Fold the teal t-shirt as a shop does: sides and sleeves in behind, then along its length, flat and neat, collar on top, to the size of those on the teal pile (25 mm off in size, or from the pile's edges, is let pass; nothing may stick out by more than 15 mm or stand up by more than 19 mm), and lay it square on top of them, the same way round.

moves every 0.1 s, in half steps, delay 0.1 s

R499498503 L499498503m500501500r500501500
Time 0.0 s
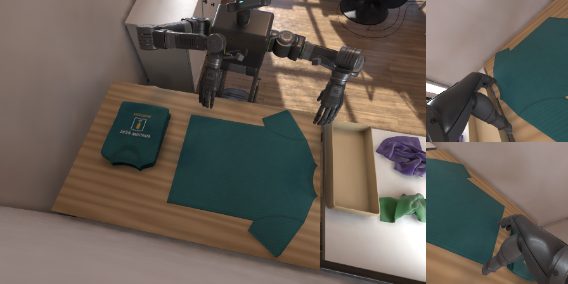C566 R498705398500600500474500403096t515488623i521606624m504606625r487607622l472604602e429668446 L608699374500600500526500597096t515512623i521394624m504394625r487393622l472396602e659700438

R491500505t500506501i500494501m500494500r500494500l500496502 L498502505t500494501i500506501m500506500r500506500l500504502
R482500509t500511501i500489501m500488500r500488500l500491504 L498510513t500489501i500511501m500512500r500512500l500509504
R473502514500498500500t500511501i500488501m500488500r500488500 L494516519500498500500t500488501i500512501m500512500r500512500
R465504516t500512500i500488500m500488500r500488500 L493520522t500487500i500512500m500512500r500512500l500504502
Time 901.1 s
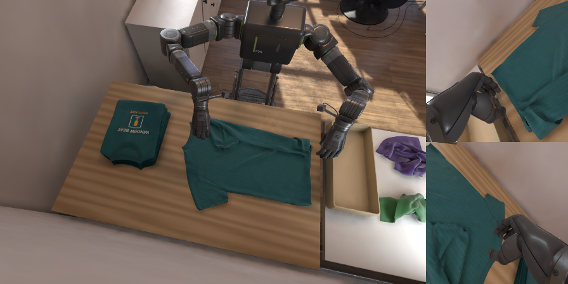C566 R489727364500600507501507400036t515521625i521572625m505573625r488573621l473575609e449683454 L618728343502600506533493594036t515479624i521428626m504427625r488427622l472426609e671716413

hold
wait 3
R507508501498514501500t500503500i500499500r500498500l500498500 L486512516497498499500
R513518500498526501500t500508499i500497500m500498500 L471526531497496499500
R516522501498530501500t500503500i500499500m499499500 L465532537498494501500
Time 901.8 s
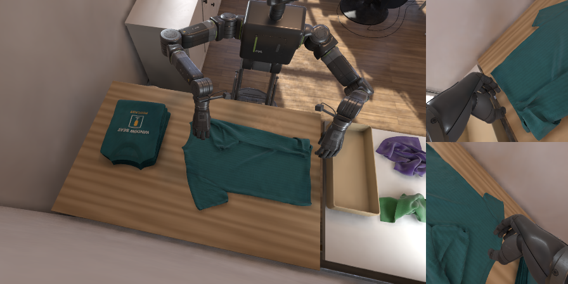C566 R490729364500600507495507400034t515523625i521572625m505572625r488572621l473574609e449683454 L616730345502600505532494595036t515479624i521428626m504427625r488427622l472426609e672717414

R513522500497532499500t500499500i500499500m499498500e514494484 L467530536496494502500
R515522499497532499500 L468530533496496502500
R514520497498532501500m500499500 L471530531496496502500
R515522499498530501500 L472530528498496501500
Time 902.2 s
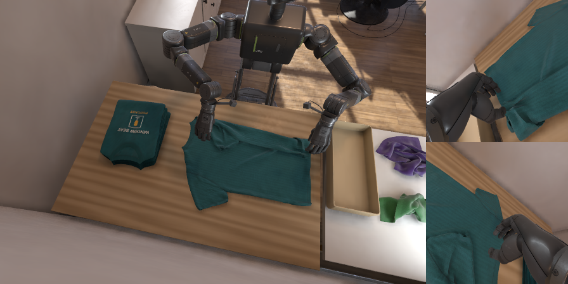C566 R493734364502600505472505404032t515524624i521570625m504570625r488571621l473573609e452682450 L609737352501600503528497596036t515479624i521428626m504427625r488427622l472426609e672721416

R514520497498532501500 L471530527498494501500
R513520500498532501500 L473528526496494500500
R513520500498532501500 L475526525496496500500
R515520499498528501500 L477524521498496501500
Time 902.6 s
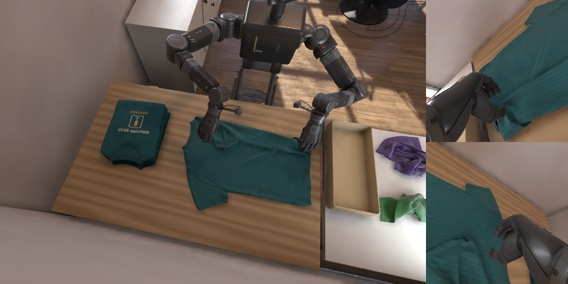C566 R496739363502600503450504414032t515523624i521570625m504570625r488571621l473573609e456683445 L603744357501600500524499597036t515479624i521428626m504427625r488427622l472426609e672726417

R516520496498526501500 L476526519498496501500e496512500
R516520496498524501500e527502474 L478526518
R517520498498524501500 L480526517500498500500
R519518497498522501500 L479526516
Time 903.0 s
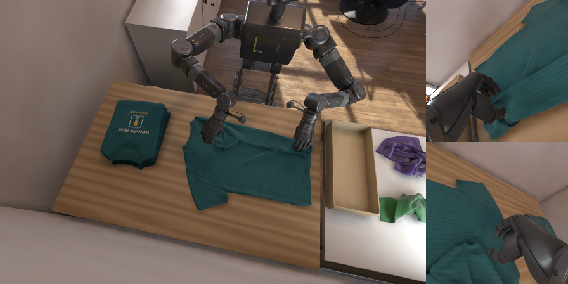C566 R500744362502600502434503425032t515523624i521570625m504570625r488571621l473573609e462684439 L598750361500600499522501597036t515479624i521428626m504427625r488427622l472426609e671729418

R519520497499522503500 L479526516500498500500
R514520497499522503500 L480522513500498500500
R512518498498522501500 L484520513500498500500
R508518498498522501500 L489518510500498500500
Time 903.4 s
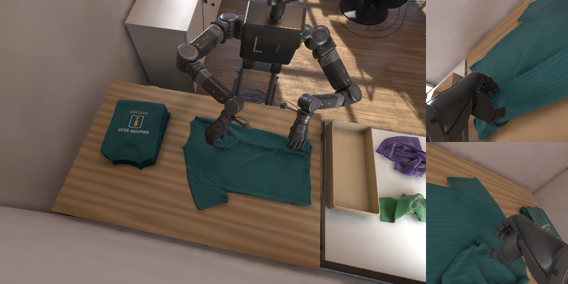C566 R503748360501600501422501437032t515523624i521570625m504570625r488571621l473573609e468686434 L594755364500600500521500598036t515479624i521428626m504427625r488427622l472426609e668732418

R506518499498520501500 L496516509500498500500
R503516501498514501500 L507512505
R501516502500508500500 L519508501
R499516503500506500500 L529506498
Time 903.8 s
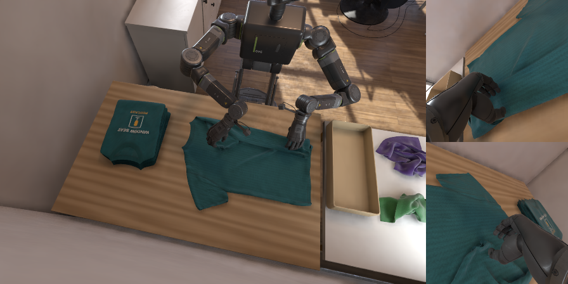C566 R505752360500600500415500448032t515523624i521570625m504570625r488571621l473573609e472689431 L594759365500600500520500598036t515479624i521428626m504427625r488427622l472426609e668734419

R499516503500506500500 L535506497
R499514503500506500500e509500495 L536506495
R499512503500504500500e507500496 L533502494
R498508501500502500500 L532500497
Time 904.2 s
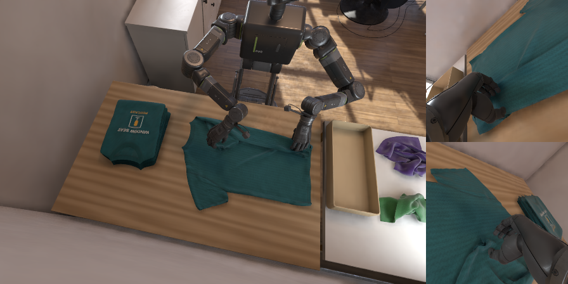C566 R505756360500600500413500451032t515523624i521570625m504570625r488571621l473573609e474691430 L602761364500600500520500598036t515479624i521428626m504427625r488427622l472426609e674733423

R499508503 L530502498
R499506503 L528502497
R499508503 L528500494
R498508501 L529500496
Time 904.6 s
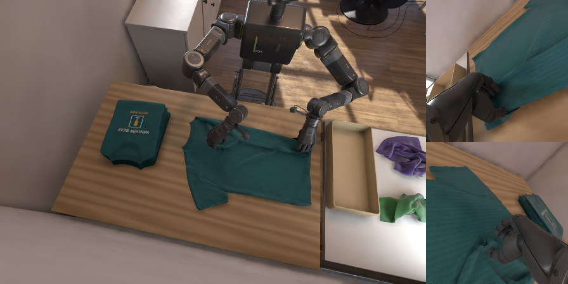C566 R505758360500600500412500452032t515523624i521570625m504570625r488571621l473573609e474691429 L608761362500600500520500598036t515479624i521428626m504427625r488427622l472426609e679731427

R498506501 L528500497
R499504503 L528500497
R499504503 L528498497
R499504503 L528498497
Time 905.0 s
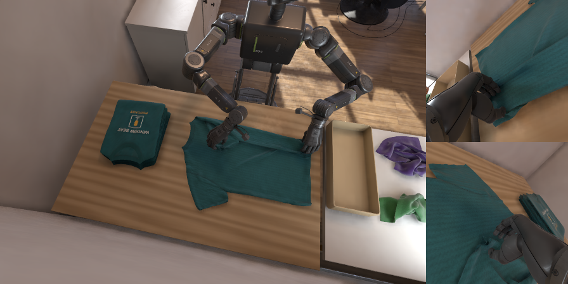C566 R505760360500600500412500452032t515523624i521570625m504570625r488571621l473573609e474692429 L615762361500600500520500598036t515478624i521428626m504427625r488427622l472426609e683730430

R499504503 L529498496
R499504503 L529498496
R498504501 L528498497
R498504501 L528498497r499500500
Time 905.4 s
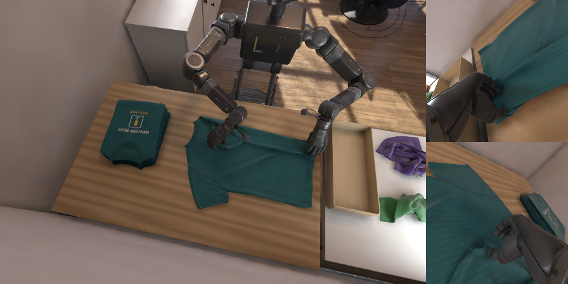C566 R505761360500600500412500452032t515523624i521570625m504570625r488571621l473573609e474693429 L621762360500600500520500598036t515478624i521428626m504427625r488427622l472426609e686727433

R499504503 L528498497
R499504503 L528498497
R499502503 L527498495
R498502501 L528498497
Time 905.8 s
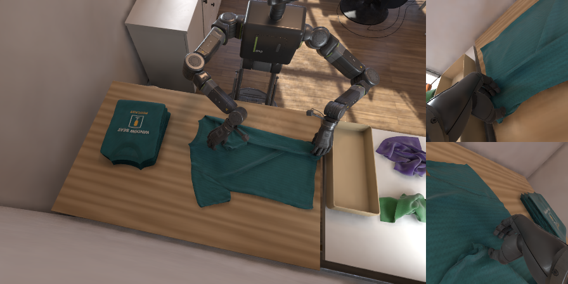C566 R505763360500600500412500452032t515523624i521570625m504570625r488571621l473573609e475694429 L627762359500600500520500598036t515478624i521428626m504427625r487427622l472426609e689725436

R498502501 L526496498
L517496498
Lr501500500
Lm500501500l500499500
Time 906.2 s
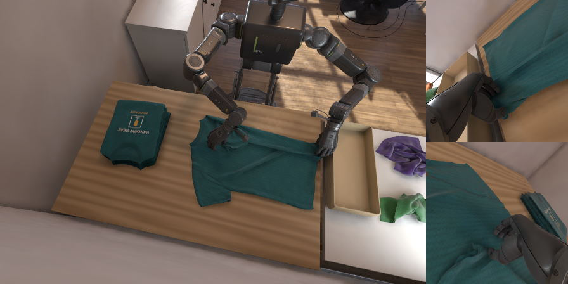C566 R505763360500600500412500452032t515523624i521570625m504570625r488571621l473573609e475694429 L632762358500600500520500598036t515478624i521428626m504427625r487427622l473426609e692723438

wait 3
R499498503 L497498504
Lm501500500
hold
hold
R499484503t500495500i500505500m500506500r500506500l500505500 L499486503m499500500
R499472503t500494500i500506500l500506500 L499476503
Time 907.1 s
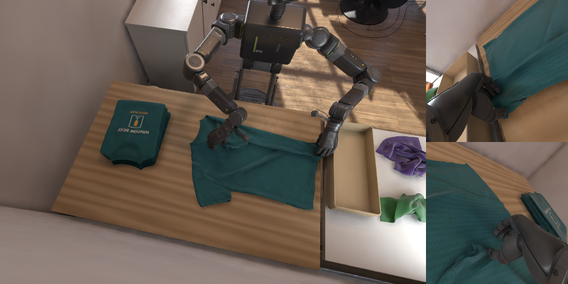C566 R505763360500600500412500452032t515523624i521570625m504570625r488571621l473573609e475694429 L632762358500600500520500598036t515478624i521428626m505428625r488427622l473425609e692723438

R499466503500498500500 L498470501
R497468504500496500500 L496472502
R497470504 L496472502
R497472504500496500500 L499472503e502488495
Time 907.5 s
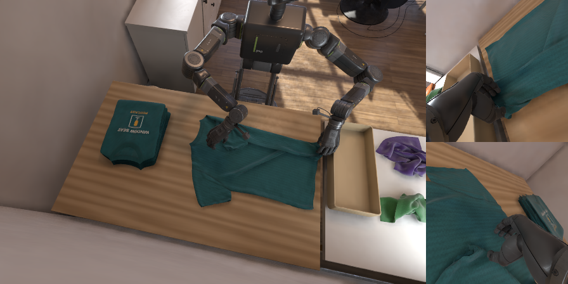C566 R505757360500600500413500450043t515518624i521576625m504576625r488576621l472579609e474692430 L631757358500600500520500598036t515478624i521428626m504428625r488427622l473425609e691722437

R498474505500492500500 L499474503e502486495
R497476506500486500500 L499474503
R493476508500474500500e477482517 L496474502
R490478512500466500500e465478528 L495476503500502500500
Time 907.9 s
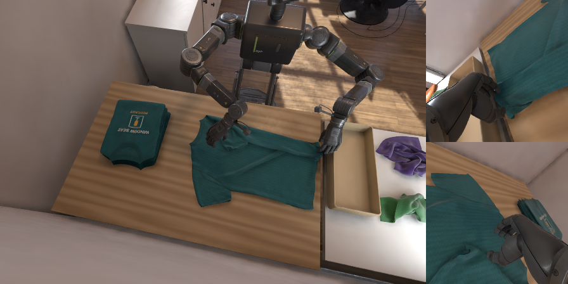C566 R504751361500600500418500443044t515518624i521576625m504576625r488577621l472579609e470688433 L632751358500600500519500598036t515478624i521428626m504428625r488427622l473425609e692719436

R487478518500464500500 L492476502
R484478522500464500500 L494478501500502500500
R479480525499462498500 L494480501500502500500
R478480527499462498500 L491478500
